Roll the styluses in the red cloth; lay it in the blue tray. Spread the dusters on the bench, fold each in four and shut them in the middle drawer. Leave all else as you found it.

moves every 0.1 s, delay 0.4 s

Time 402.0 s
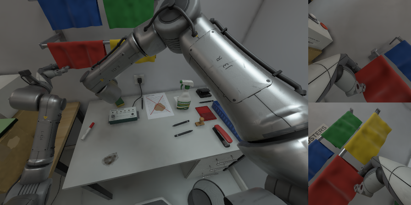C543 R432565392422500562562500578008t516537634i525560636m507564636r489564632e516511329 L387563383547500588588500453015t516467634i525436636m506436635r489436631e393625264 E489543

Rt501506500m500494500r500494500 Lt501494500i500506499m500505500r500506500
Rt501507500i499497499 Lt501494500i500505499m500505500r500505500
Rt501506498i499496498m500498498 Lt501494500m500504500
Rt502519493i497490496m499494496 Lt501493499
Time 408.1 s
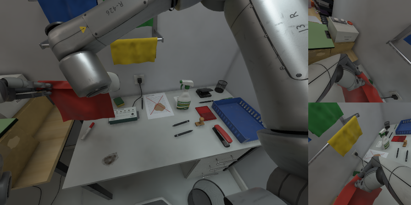C543 R443563347425548546565540564000t518545635i525555636m507551635r489552632e534488323 L397561339551547572585460466000t517457635i526448635m507449635r489449632e372607263 E489543

Rt504530486 Lt504468485
Rt504530486 Lt504468485
Rt504530486 Lt504468485
Rt504530486 Lt504468485
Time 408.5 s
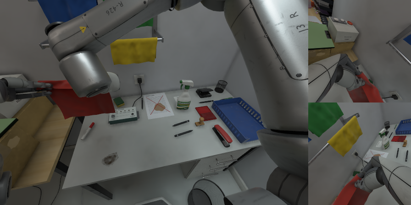C543 R443563347425548546565540564000t518545635i525555636m507551635r489552632e534488323 L397561339551547572585460466000t517457635i526448635m507449635r489449632e372607264 E489543

Rt504530486 Lt504468485
Rt504530486 Lt504468485
Rt504530486 Lt504468485
Rt504530486 Lt504468485
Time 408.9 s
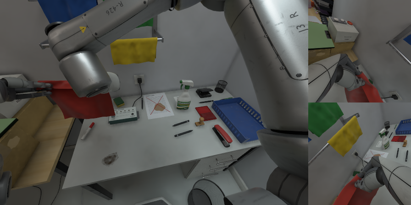C543 R443563347425548546565540564000t518545635i525555636m507551635r489552632e534488323 L397561339551547572585460466000t517457635i526448635m507449635r489449632e372607264 E489543

Rt504530486 Lt504468485
Rt504530486 Lt504468485
Rt504530486 Lt504468485
Rt504530486 Lt504468485
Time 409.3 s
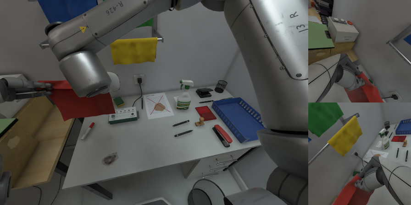C543 R443563347425548546565540564000t518545635i525555636m507551635r489552632e534488323 L397561339551547572585460466000t517457635i526448635m507449635r489449632e372607264 E489543

Rt504530486 Lt504468485
Rt504530486 Lt504468485
Rt504530486 Lt504468485
Rt504530486 Lt504468485
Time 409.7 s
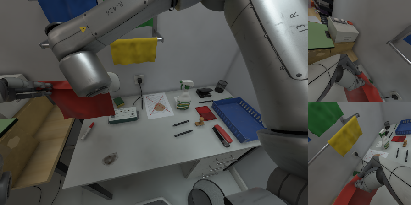C543 R443563347425548546565540564000t518545635i525555636m507551635r489552632e534488323 L397561339551547572585460466000t517457635i526448635m507449635r489449632e372607264 E489543

Rt504530486 Lt504468485
Rt504530486 Lt504468485
Rt504530486 Lt504468485
Rt504530486 Lt504468485
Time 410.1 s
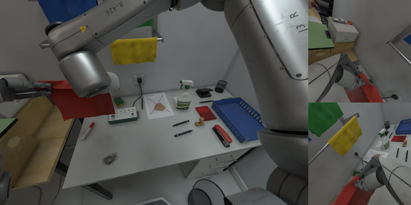C543 R443563347425548546565540564000t518545635i525555636m507551635r489552632e534488323 L397561339551547572585460466000t517457635i526448635m507449635r489449632e372607264 E489543

Rt504530486 Lt504468485
Rt504530486 Lt504468485
Rt504530486 Lt504468485
Rt504530486 Lt504468485
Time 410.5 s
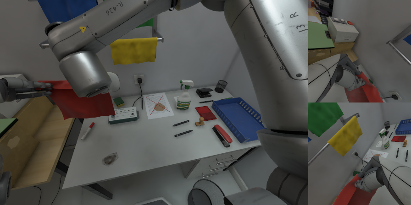C543 R443563347425548546565540564000t518545635i525555636m507551635r489552632e534488323 L397561339551547572585460466000t517457635i526448635m507449635r489449632e372607264 E489543

Rt504530486 Lt504468485
Rt504530486 Lt504468485
Rt504530486 Lt504468485
Rt504530486 Lt504468485
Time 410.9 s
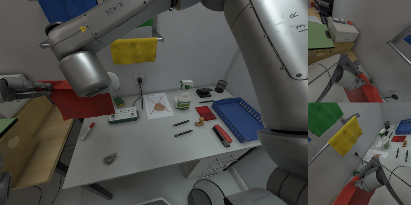C543 R443563347425548546565540564000t518545635i525555636m507551635r489552632e534488323 L397561339551547572585460466000t517457635i526448635m507449635r489449632e372607264 E489543

Rt504530486 Lt504468485
Rt504530486 Lt504468485
Rt504530486 Lt504468485
Rt504530486 Lt504468485
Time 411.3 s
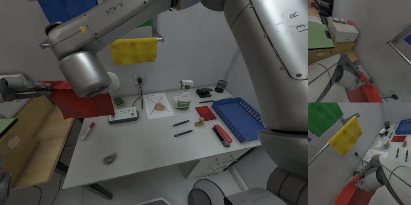C543 R443563347425548546565540564000t518545635i525555636m507551635r489552632e534488323 L397561339551547572585460466000t517457635i526448635m507449635r489449632e372607264 E489543

Rt504530486 Lt504468485
Rt504530486 Lt504468485
Rt504530486 Lt504468485
Rt504530486 Lt504468485
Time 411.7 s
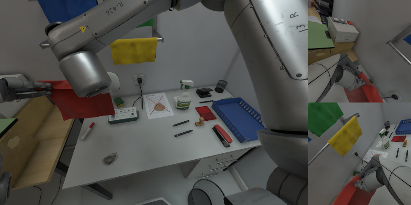C543 R443563347425548546565540564000t518545635i525555636m507551635r489552632e534488323 L397561339551547572585460466000t517457635i526448635m507449635r489449632e372607264 E489543

Rt504530486 Lt504468485
Rt504530486 Lt504468485
Rt504530486 Lt504468485
Rt504530486 Lt504468485
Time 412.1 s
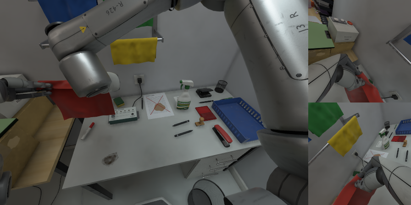C543 R443563347425548546565540564000t518545635i525555636m507551635r489552632e534488323 L397561339551547572585460466000t517457635i526448635m507449635r489449632e372607264 E489543

Rt504530486 Lt504468485
Rt504530486 Lt504468485
Rt504530486 Lt504468485
Rt504530486 Lt504468485
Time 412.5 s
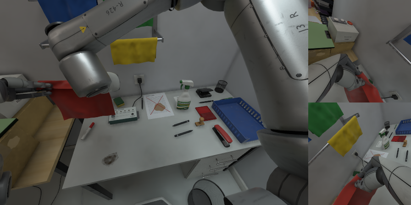C543 R443563347425548546565540564000t518545635i525555636m507551635r489552632e534488323 L397561339551547572585460466000t517457635i526448635m507449635r489449632e372607264 E489543

R503500500t504530486 L503500500t504468485
R509505505t504530486 L510506506t504468485e497499495
R517511512t504530486 L517512511t504468485e491495489
R522515516t504530486 L522515514t504468485e486490486
R524515517t504530486 L523516515t504468485e486488489
R523515515500499500500t504530486 L522516515t504468485e495495497
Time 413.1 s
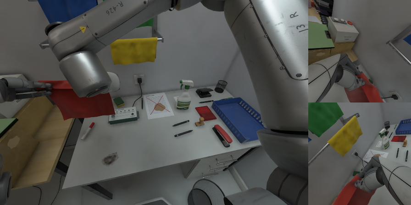C543 R444563347425548546565540564000t518545635i525555636m507551635r489552632e534488323 L397561339551547572585460466000t517457635i526448635m507449635r489449632e372607264 E489543

R522514516t504530486 L521516514500500500500t504468485e505504505
R522514515t504530486 L522516514t504468485
R522515516t504530486 L522516514t504468485
R522515516t504530486 L523516514t504468485
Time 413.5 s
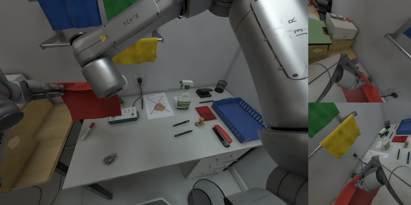C543 R451568353425548546565540564000t518545635i525555636m507551635r489552632e540491326 L405567344551548572585460466000t517457635i526448635m507449635r489449632e368604259 E489543

R522515515501500500500t504530486 L522515514t504468485
R522514515t504530486e516509506 L522515515t504468485
R522514515t504530486e516509505 L522515514t504468485
R524514513499500500500t504530486e519509505 L523516512499500500500t504468485
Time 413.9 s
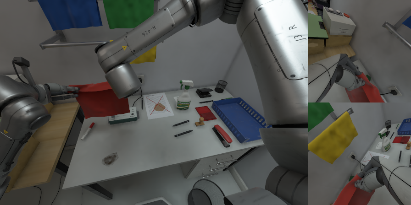C543 R459575360425548545565540565000t518545635i525555636m507551635r489552632e548494330 L413574351551548572585460466000t517457635i526448635m507449635r489449632e371606263 E489543

R525515510497500499500t504530486 L525516510497500499500t504468485
R526515509496500499500t504530486 L526515509496500499500t504468485
R526515509496501499500t504530486 L526514509496500499500t504468485e516503516
R526516509496500499500t504530486 L526515509496500499500t504468485e515503515
